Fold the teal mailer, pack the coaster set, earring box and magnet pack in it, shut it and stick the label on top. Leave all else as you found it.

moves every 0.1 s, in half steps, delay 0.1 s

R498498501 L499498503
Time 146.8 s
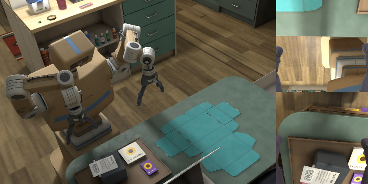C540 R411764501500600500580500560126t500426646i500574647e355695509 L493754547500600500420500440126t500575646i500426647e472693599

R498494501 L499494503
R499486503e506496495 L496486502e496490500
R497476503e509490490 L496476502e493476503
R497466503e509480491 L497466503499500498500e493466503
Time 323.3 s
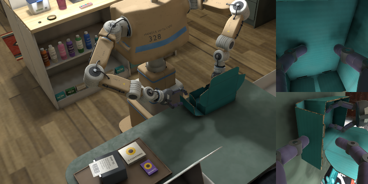C540 R534776564580549536543413524042t500471646i500529646e427717549 L582794583487592463555476420045t500527646i500466648e618696644

Li500481501
Li500483501
Li500486501
Li500488501
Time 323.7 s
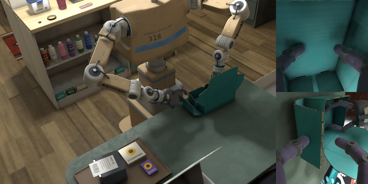C540 R534776564580549536543413524042t500471646i500529647e427717549 L581794583486592463555476420048t500527646i500463648e618696644

Li500490501
Li500492501
Li500494501
Li500495502
Li500496502
Li500498502
Li500499501
Li500500501
R490508498506498493500 L503512503i500501501
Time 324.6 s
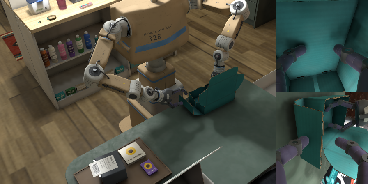C540 R534776564579549536543413524042t500471646i500529647e427717549 L581795584486592464555477420045t500527646i500466648e618697644

R468526492516492477500 L503514503i500502501
R464548492520490471500 L503516503i500503501
R481568496516492477500 Li500503501
R507562506510494487500 Li500503502
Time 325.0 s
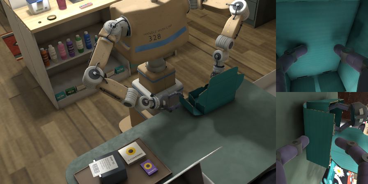C540 R529783563583532545528405516042t500470646i500529647e428727553 L581795584486592464555477420042t500527646i500469646e618697644

R524532515 Li500503502
R534510522 Li500503502
R537506525
R537502525 Li500498503
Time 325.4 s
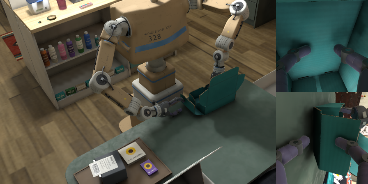C540 R534789566583529547525404515040t500472646i500529646e434731553 L581796584486592464555477420035t500527646i500477646e618697644

R535498524 Li500495503
R535490524501502502500t500498500 Li500492503
R529478522496502506500 Li500490504
R529468520490504513500i500498500 Li500488504
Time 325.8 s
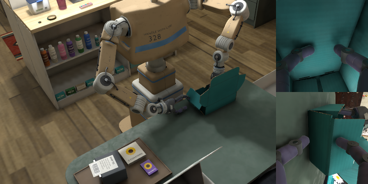C540 R541788570583530547527405515043t500470646i500530647e437731553 L581796584486592463555476420031t500527646i500480645e618697644

R528468518488506516500 Li500487504
R530470519486508517500t500502500i500497500e519468483 Li500486504
R531476521484510518500t500506499i500491498 Li500485504
R527482521482510523500t500511498i500485496 Li500484504
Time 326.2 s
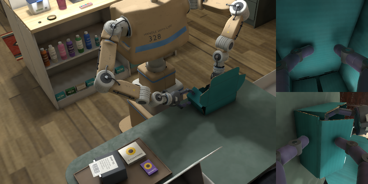C540 R547782573581544539538410522040t500471646i500528646e440725549 L581796583486592463555476420032t500527646i500479646e618697644

R520488515480506529500t500501500i500501500 Li500483504
R516494512475504533500t500497501 Li500482504
R514498511474506536500 Li500481504
R508500508480504529500t500496501i500505502 Li500480504
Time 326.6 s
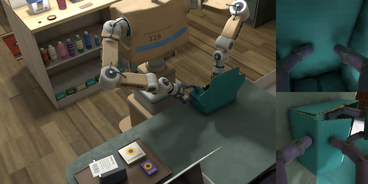C540 R551781576571566526557425533035t500473646i500525646e451717546 L581796583487592463555476420033t500527646i500478646e618697644

R503498503489502514500t500499500i500504501 Li500479503
R501498502 Li500478503
Rt500501500 Li500478503
L499510507i500477503
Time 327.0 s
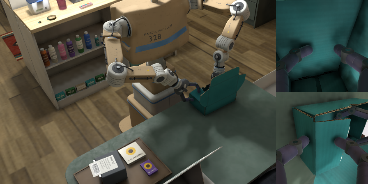C540 R552782576565573520564433537041t500471646i500529647e455715546 L581796583487592463555475420034t500527646i500477645e618697644

Li500477504
Li500476504
R500498504i500499500
Li500475504
R500498504
Ri500498500 Li500474503
Rt500501499
R502498504499500503500 Li500473503
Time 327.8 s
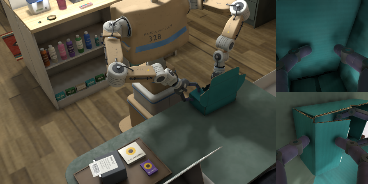C540 R552782576565573520564433537041t500471646i500529647e455715546 L582795583487592462555475420036t500527646i500475646e618697644

R507502506488500518500i500498500
R512504508476502535500e601448510 Li500472503
R516506506471504543500t500501500i500498500
R515506504469504544500i500497499 Li500471503
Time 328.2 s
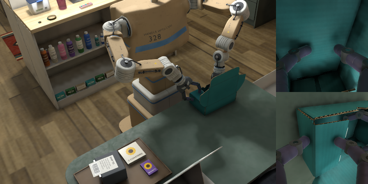C540 R553783577548587509577453544039t500472645i500528647e472707548 L582795583487592462555475420036t500527646i500475646e618697644

R513508505468502545500t500504499i500493498
R511512504468502545500t500505499i500492498 Li500470503
R507518506468502545500t500506499
R504524505470502542500e606484606
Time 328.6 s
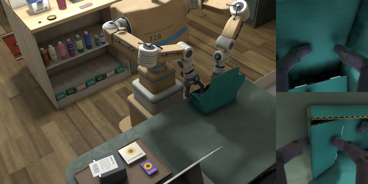C540 R555786577522597491586486549033t500473645i500523645e492700559 L582795583487592462555475420036t500527646i500475646e618697644

R501530502480502529500t500507499i500496500 Li500469503
R497534499489500514500t500508499i500496500
R492528497498500501500t500509498i500494499
R492514497503500492500t500509498i500493499 Li500469502
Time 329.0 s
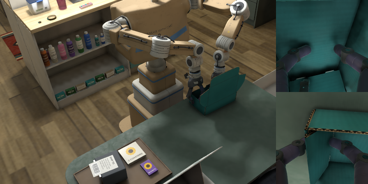C540 R554793577505598479587507549024t500477645i500518645e507701574 L582795583487592462555475420037t500527646i500474646e618697644

R490506498504500485500t500509498i500491498
R490502498505500482500t500509498i500490498
R490500498507502482500t500509497i500487496 Li500468502
R490500498507502482500t500509497i500484495
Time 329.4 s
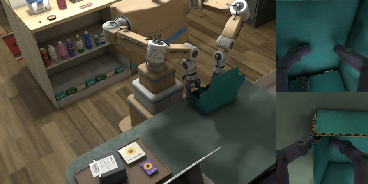C540 R553793576516597483587494549020t500482644i500519646e500702566 L582795583487592462555475420037t500527646i500474646e618697644

R490498498505500482500t500509497i500482493
R490498498503500483500t500509497i500480492
R490498498503500488500t500509497i500478491
Rt500510497i500477490 Li500468502
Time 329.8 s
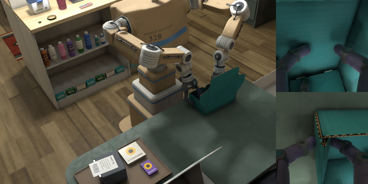C540 R552793576527595485586483549017t500484643i500519646e493703560 L582795583486592462555475420038t500527646i500473646e618697644

Rt500510497i500475490
R497496499500502500500t500511496i500474488
Rt500512496i500473488
R497498499t500513495i500471486
